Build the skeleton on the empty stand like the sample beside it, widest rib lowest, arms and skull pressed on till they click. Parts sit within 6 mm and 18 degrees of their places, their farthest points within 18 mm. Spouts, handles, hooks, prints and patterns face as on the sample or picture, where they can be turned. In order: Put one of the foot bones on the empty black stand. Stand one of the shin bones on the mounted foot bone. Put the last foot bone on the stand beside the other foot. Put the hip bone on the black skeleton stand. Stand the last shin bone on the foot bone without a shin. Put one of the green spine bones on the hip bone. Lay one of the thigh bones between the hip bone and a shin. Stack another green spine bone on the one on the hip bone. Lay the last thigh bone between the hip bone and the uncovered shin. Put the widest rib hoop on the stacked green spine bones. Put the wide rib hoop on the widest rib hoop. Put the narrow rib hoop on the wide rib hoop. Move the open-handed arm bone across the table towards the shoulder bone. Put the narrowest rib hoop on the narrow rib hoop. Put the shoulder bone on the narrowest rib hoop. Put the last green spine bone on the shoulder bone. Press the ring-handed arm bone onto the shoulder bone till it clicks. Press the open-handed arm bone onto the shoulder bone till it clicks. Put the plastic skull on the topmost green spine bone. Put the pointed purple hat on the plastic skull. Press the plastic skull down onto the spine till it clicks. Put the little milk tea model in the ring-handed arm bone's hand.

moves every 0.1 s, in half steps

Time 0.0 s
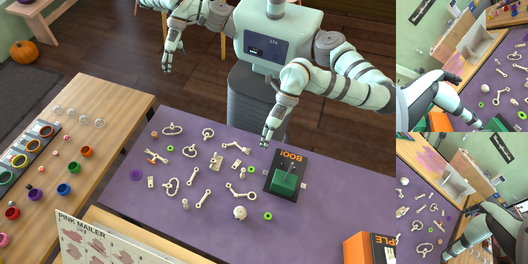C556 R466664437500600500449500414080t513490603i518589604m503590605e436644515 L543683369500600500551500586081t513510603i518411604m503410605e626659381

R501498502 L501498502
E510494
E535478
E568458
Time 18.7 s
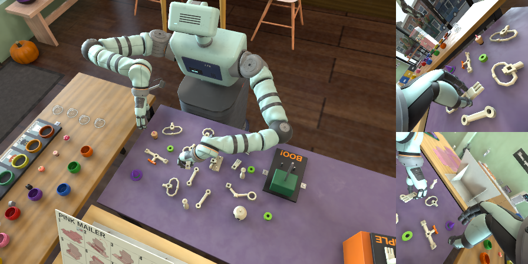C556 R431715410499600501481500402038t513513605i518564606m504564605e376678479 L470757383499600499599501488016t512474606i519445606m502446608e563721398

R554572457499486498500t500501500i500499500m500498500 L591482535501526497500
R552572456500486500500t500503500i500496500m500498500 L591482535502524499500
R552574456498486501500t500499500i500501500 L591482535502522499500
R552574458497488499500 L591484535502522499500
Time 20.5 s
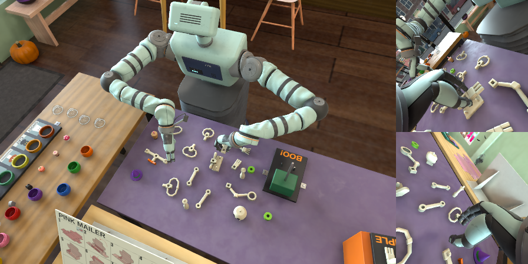C556 R454749390500600500498500400034t513516604i518563605m504562605e392701456 L509750397500600500591500459016t512474606i519445606m502446608e596708414

hold
hold
hold
B499503500
B498511500
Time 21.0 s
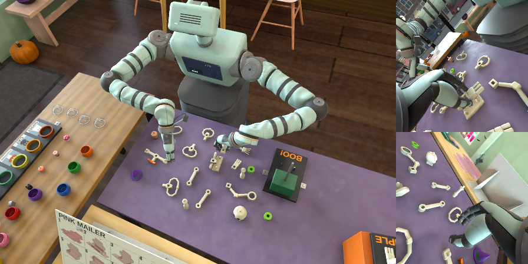C556 R454749390500600500498500400034t513516604i518563605m504562605e392701456 L509750397500600500591500459016t512474606i519445606m502446608e596709414

B496522500
B493533500
B491543500
R507496502 B490551500
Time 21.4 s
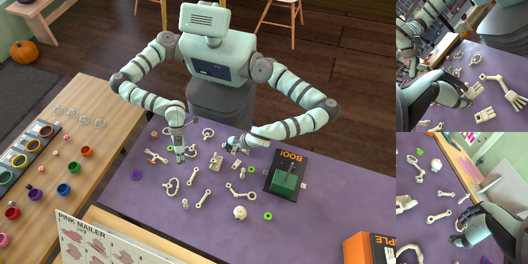C556 R468749388500600500498500400034t513516604i518563605m504562605e406701452 L522750394500600500591500459016t512474606i519445606m502446608e610709411

L504498500 B488557500
B487561501
B487562501
B487562500
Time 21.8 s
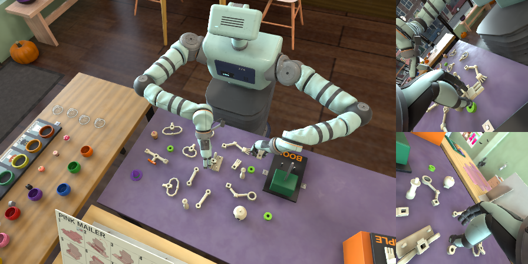C556 R495749382500600500498500400034t513516604i518563605m504562605e432701447 L549750388500600500591500459016t512474606i519445606m502446608e636709405

B488559500
B489554500
B490548500
B492539500
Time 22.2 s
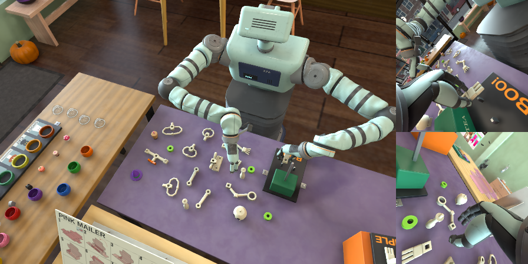C556 R519749376500600500498500400034t513516604i518563605m504562605e456701442 L574751383500600500591500459016t512474606i519445606m502446608e660709400

B494528501
B496517501
hold
hold
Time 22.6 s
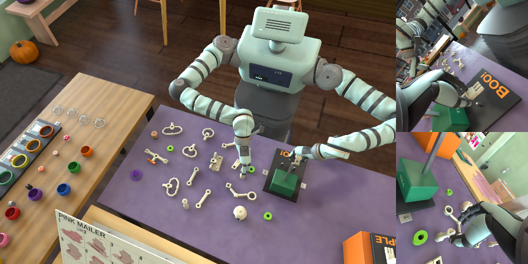C556 R528749374500600500499500400034t513516604i518563605m504562605e465702440 L583751381500600500591501460016t512474606i519445606m502446608e669709398

hold
hold
hold
hold
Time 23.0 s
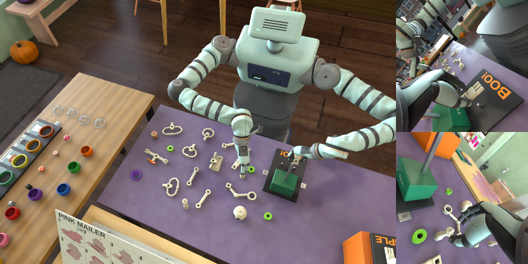C556 R527749374500600500499500400034t513516604i518563605m504562605e465701440 L582751381500600500591500460016t512474606i519445606m502446608e669709398

hold
hold
L501512502
L504528500
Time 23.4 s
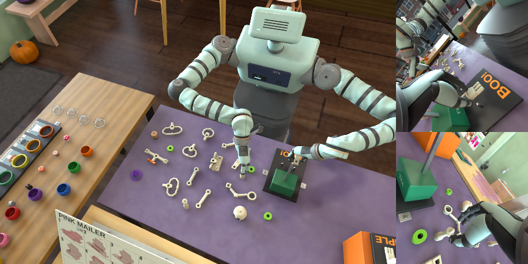C556 R527749375500600500499500400034t513516604i518563605m504562605e465701440 L582751381500600500591500460016t512474606i519445606m502446608e669709398

L504534500
L503530501
L501518502
L501506502
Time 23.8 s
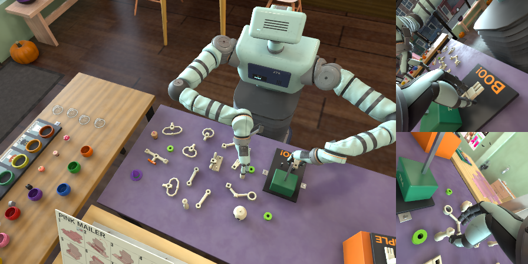C556 R527749374500600500499500400034t513516604i518563605m504562605e465701440 L583759381500600500591500460016t512474606i519445606m502446608e669713399

hold
hold
hold
R501514502 L499504503503500501500
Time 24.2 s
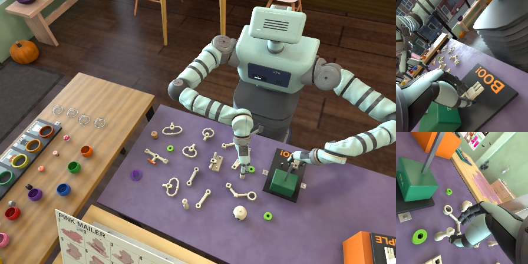C556 R527749374500600500499500400034t513516604i518563605m504562605e465701440 L583759381500600500591501459016t512474606i519445606m502446608e669713399

R503528503 L499512503504500500500
R503526503 L498512501
R501520502 L498506501
R499512503 L499504503500500500500
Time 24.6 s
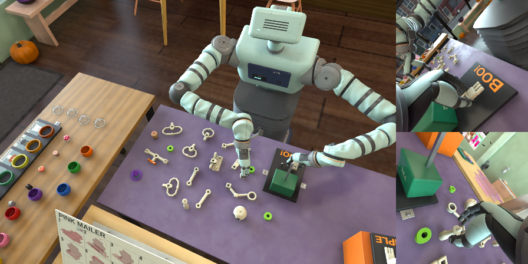C556 R528755374500600500499500400034t513516604i518563605m504562605e465705439 L583762381500600503591501460016t512474606i519445606m502446608e669715399

R499504503 L500504504
L499506503
L499510503
L501512502
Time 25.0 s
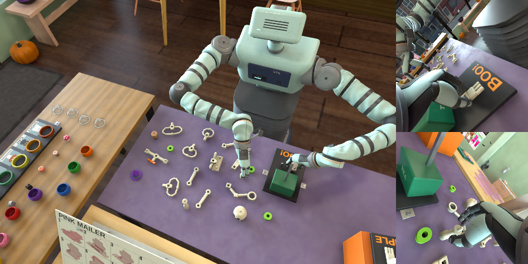C556 R528756374500600500499500400034t513516604i518563605m504562605e466706439 L583764381499600503591502459016t512474606i519445606m502446608e669716399

L501514502
L499510503
L499506503
hold
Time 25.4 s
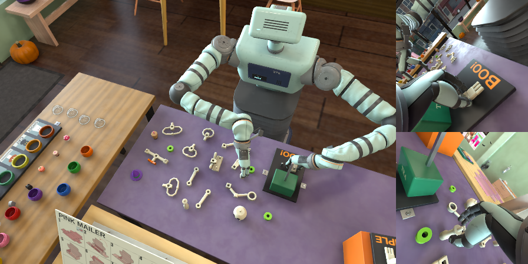C556 R528756374500600500499500400034t513516604i518563605m504562605e466706439 L583767381499600503591502460016t512474606i519445606m502446608e668718399

R499498503
L501500502
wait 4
R501496502
hold
hold
hold
Rt501509500i501496500m500495501
Ri501496500
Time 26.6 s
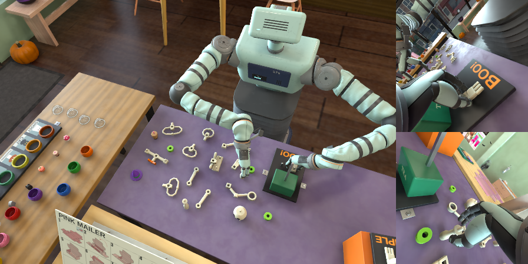C556 R528756374500600500499500400031t513518604i518562605m504561605e466706439 L583767381499600503591502460016t511474606i519445606m502446608e669718399

Rt501509500i500496501m500495501
Rt500506500i500496500m500494499
Rt500503500i499495500m500494499
Rt500502500i500494500m500494499
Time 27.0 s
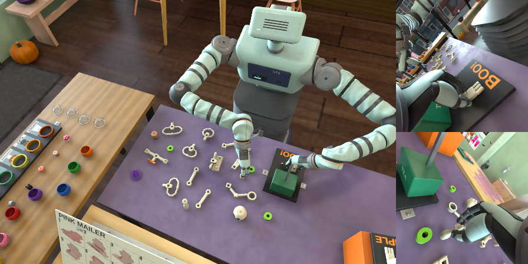C556 R528756374500600500499500400017t514526605i518556606m504555606e466706439 L583767381499600503591502460016t511474606i519445606m502446608e669718399

Rt500503500i500495500m500493499
Rt499506499m500493498
Rt499508498i499496499m500492497
Rt499510497i499496498m500492496
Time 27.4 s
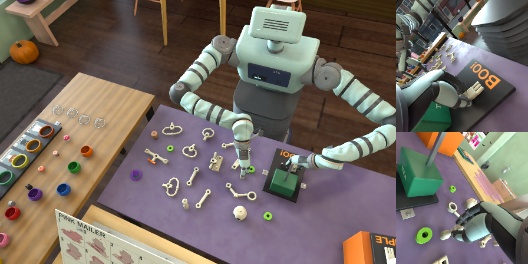C556 R528756374500600500499500400015t514525605i518552606m503552606e466706439 L583767381499600503591502460016t511474606i519445606m502446608e669718399

Ri499495498
Rt498511497i499494498m501492496
Lt499497498i500503499m501505498
Lt500499500i500501500m500502500
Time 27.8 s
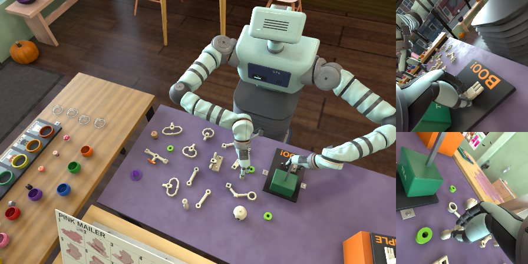C556 R528756374500600500499500400013t514525605i517551605m503551605e466706439 L583767381499600503591502460016t511474606i519445606m502446608e669718399

Lt500500501i500499500m500499500
Lt501500500i500498500m500498500
Lt500501500i500497500m500498500
Lt500502499i500497500m500497500
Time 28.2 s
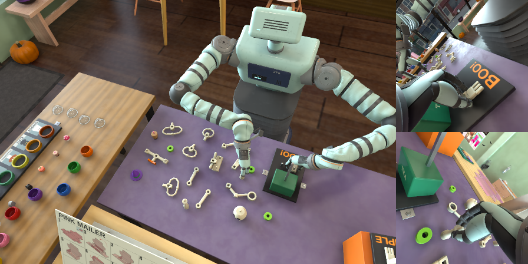C556 R528756374500600500499500400014t513525605i517551605m503551605e466706439 L583767381499600503591502460019t512476607i519443606m502445608e669718399

L499498503t500506499i500495500m500495499
Lt501508498i499492499m501491498
Lt501505498i499495499m501493497
Lt501501499i499500500m501498499
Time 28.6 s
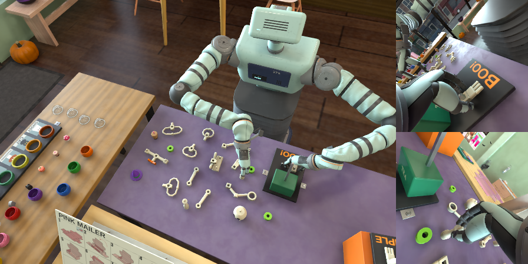C556 R528756374500600500499500400014t513525605i517551605m503551605e466706439 L583767381500600503591502460031t512482605i519437606m503439606e668718399

Li500503500m501502500
Li500504500
L499494503t500499500m500502500
L499482503
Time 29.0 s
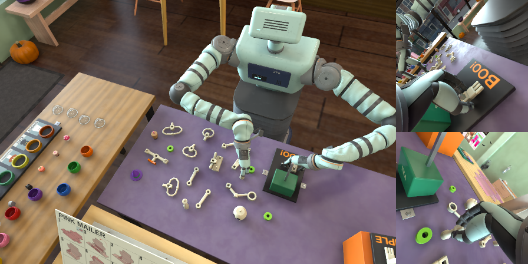C556 R528756374500600500499500400014t513525605i517551605m503551605e466706439 L583767381500600503591502460030t513482605i518440605m504439606e668718399

L499464503
L498442501500498500500
R500494504 L497424497500496500500
R501482504 L495408491500494500500
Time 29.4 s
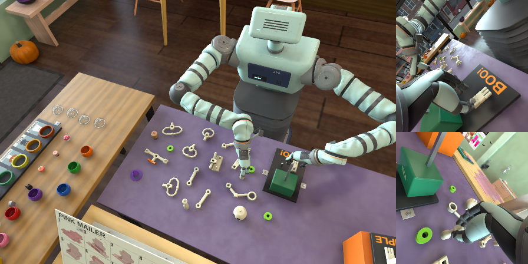C556 R528756374500600500499500400014t513525605i517551605m503551605e466706439 L582758380499600503592502461029t513481605i518440605m503440606e669712399

R503468503 L491398487500492500500
R508448503500492500500 L489396483500490500500
R514432503500484500500 L488396479500490500500
R532424505500476500500 L485398473499490498500
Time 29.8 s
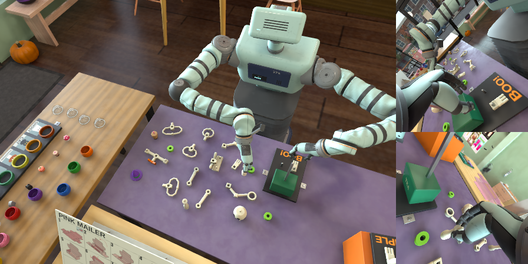C556 R530745375500600500505500400014t513524605i517551605m503551605e466700439 L580733376500600502595501467029t513481605i518440605m503440606e666702396

R548424507500470500500 L481400469498488501500
R561436509500466500500 L480402465498488501500
R568450510500466500500 L478406459500488500500
R570462509499466498500 L470422445497488499500
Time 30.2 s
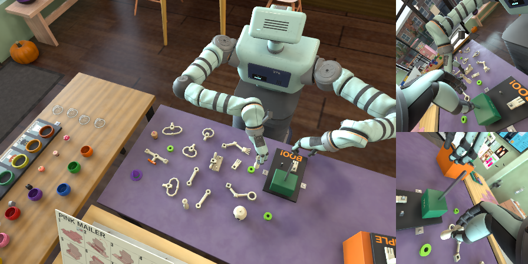C556 R541733376499600500526500403014t513524605i517551605m503551605e472694436 L577715368500600502597501475029t513481605i518440605m503440606e657696390

R571474511499464498500 L464446435497488499500
R573480511499464498500 L461498432498488501500
R575486510500464500500 L464546435498488501500
R576494509500464500500 L471576442497488499500
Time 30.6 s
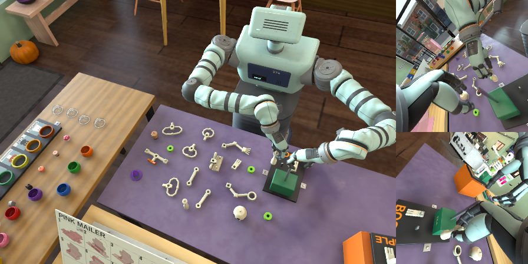C556 R560728377500600500554501416014t513525605i517551605m503551605e482694431 L568711352500600502599500485029t513481605i518440605m503440606e645696384

R577502511499466498500 L475588452496490500500
R578516513499466498500 L479586463496492501500
R575532512499466498500 L483578472498492501500
R557548510499470498500 L489564483497494499500
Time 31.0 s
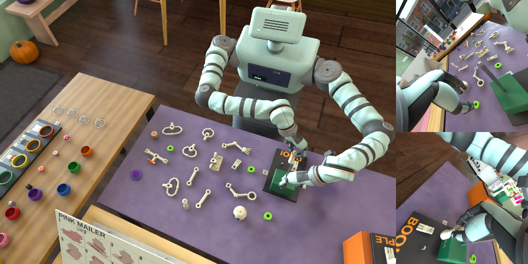C556 R577732379500600501574501433014t513525605i517551605m503551605e494700426 L564729343500600501600500491029t513481605i518440605m503440606e640706382

R537558507497476499500 L495546491
R519552505498484501500 L496524500
R508540503500492500500 L499508503
R501522504 L499500503
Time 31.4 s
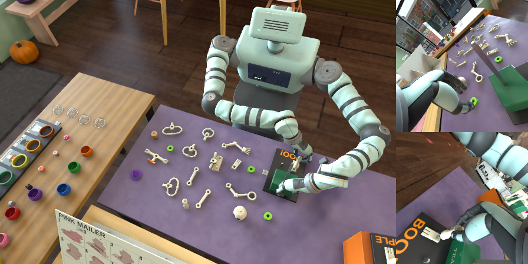C556 R583744380500600500583500444014t513525605i517551605m503551605e499708426 L563736341500600500600500492029t513481605i518440605m503440606e640710382

R500508504
hold
hold
hold
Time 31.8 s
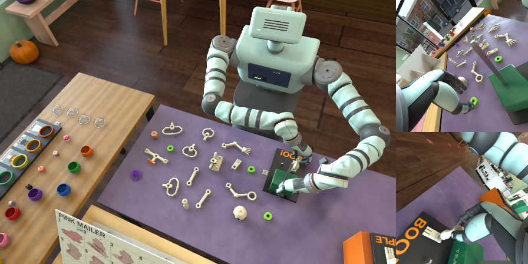C556 R583745380500600500583500444014t513524605i517551605m503551605e499710426 L563736341500600500600500492029t513481605i518440605m503440606e640710382

R499504503503500503500
R499510503506498504500
R499508503505498502500
R499506503
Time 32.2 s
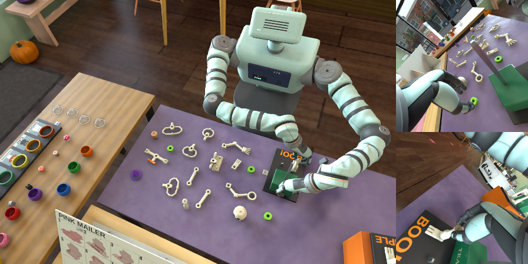C556 R583747380498600504583504445014t513524605i517551605m503551605e500710426 L563736341500600500600500492029t513481605i518440605m503440606e640710382

R499506503 L500496504
R500506504
R500508504
R499508503
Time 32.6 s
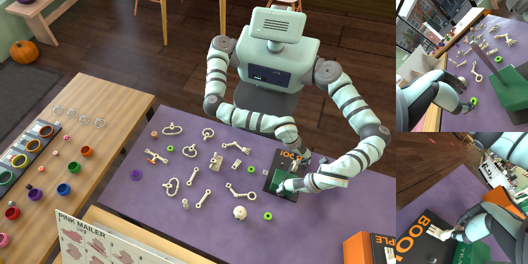C556 R583749380498600504583504445014t513524605i517551605m503551605e500711426 L563736341500600500600500492029t513481605i518440605m503440606e640710382

hold
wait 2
Rt499502499i501500500m500501500
Rt500499500i500499500m500499500
Ri500501500m500501500
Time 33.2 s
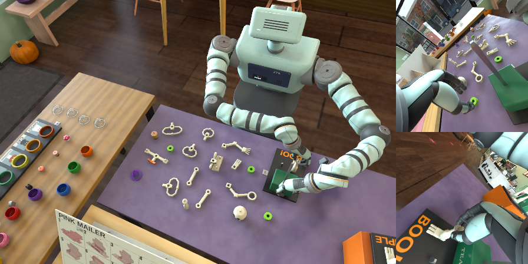C556 R583750380498600504583504444015t513523605i517551605m503552605e500712426 L563736341500600500600500492029t513481605i518440605m503440606e640710382

Rt500499500i499502500m500501500
Rt500498500i500503500m500502500
Rt500497500i500503500m500503500
Rt500493499i500508500m500509500
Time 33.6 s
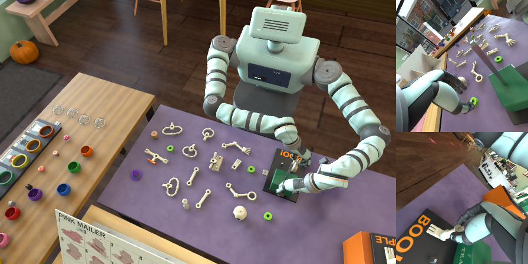C556 R583750380498600504583504444020t513521605i517554605m503554605e500712426 L563736341500600500600500492029t513481605i518440605m503440606e640710382

Rt500493499i500509500m500510500
Rt499495499i501507500
Rt499498500
hold
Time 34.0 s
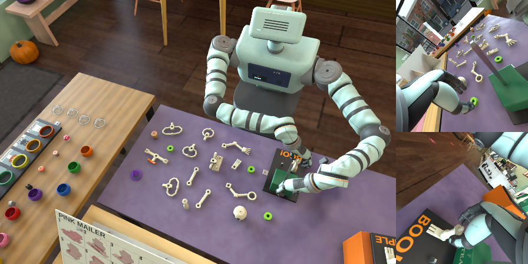C556 R583750380498600504583504444036t513515605i518563605m503564605e500712426 L563736341500600500600500492029t513481605i518440605m503440606e640710382

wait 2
Rt500501500
R499490503
R497476503
R491458504
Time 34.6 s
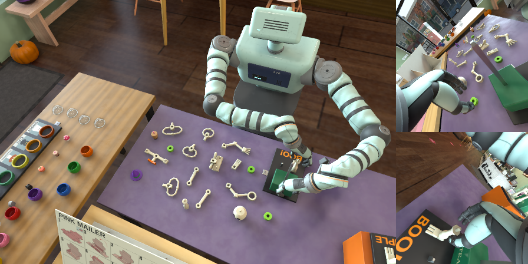C556 R583748380498600504583504445035t513515605i518563605m503564605e500711426 L563736341500600500600500492029t513481605i518440605m503440606e640710382

R482444505
R461446509500502500500
R432460511497502499500
R413482512
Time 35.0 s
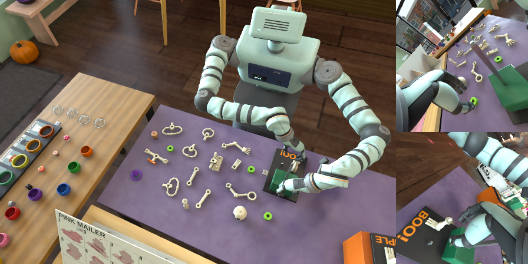C556 R571738381498600502583502444035t513515605i518563605m503564605e491705427 L563736341500600500600500492029t513481605i518440605m503440606e640710382

R406508513
R406528513500502500500
R408540512
R413544512500502500500
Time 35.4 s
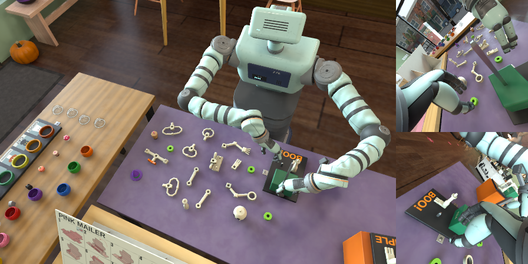C556 R551745383499600502582502443035t513515605i518563605m503564605e474711434 L563736341500600500600500492029t513481605i518440605m503440606e640710382

R414546512498502501500
R414546512
R414546512499502498500
R421546511
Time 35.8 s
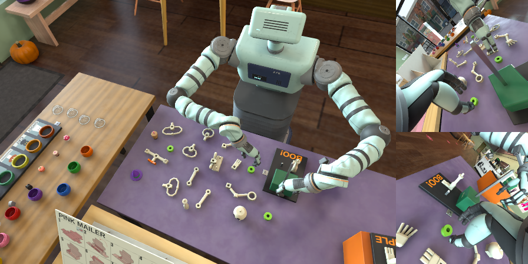C556 R532755385500600500581500441035t513515605i518563605m503564605e460719445 L563736341500600500600500492029t513481605i518440605m503440606e640710382

R429544510
R443536509
R458528508498500501500
R474518506
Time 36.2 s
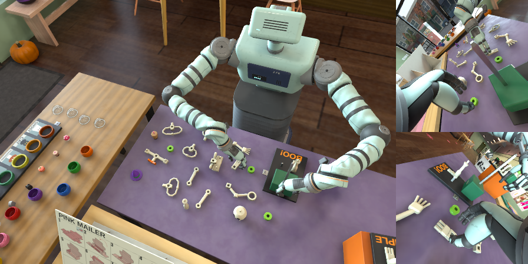C556 R521763387500600500581499441035t513515605i518563605m503564605e454725454 L563736341500600500600500492029t513481605i518440605m503440606e640710382

R490508502
R496502501
hold
hold
hold
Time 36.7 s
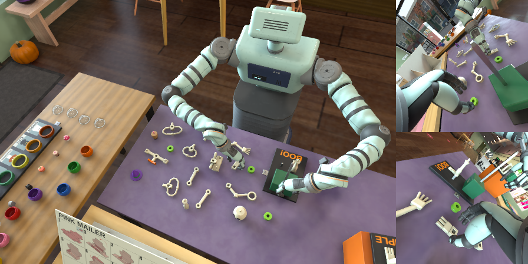C556 R520765387500600500581500441035t513515605i518563605m503564605e453726455 L563736341500600500600500492029t513481605i518440605m503440606e640710382

R503512501t500505500i500496500m500495500
R502524499501500502500
R500524500t500505500i500496500m500495500
R501518502t500501500i500499500m500499500
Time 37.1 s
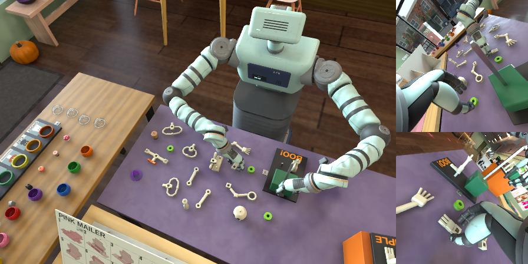C556 R520769386499600500581501441026t513520605i518559605m503559605e454728455 L563736341500600500600500492029t513481605i518440605m503440606e640710382

R501510502t500507498i500496499m500498499
R501504502t500501500i500499500m500499500
Rt501507498i500496499m500497499
Rt501512497i500492498m500495499
